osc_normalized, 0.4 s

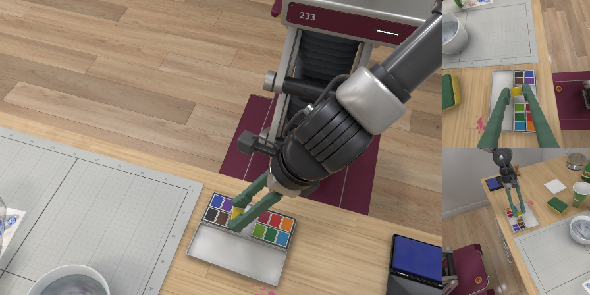R 595 -61 62, 6 -42 -91, -99 -16 0, 27. Camera 957 26 729, -58 -19 -79, -32 95 0

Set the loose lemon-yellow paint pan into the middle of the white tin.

[-0.095, 0.096, -0.071, -0.010, 0.002, -0.260, 0.52]
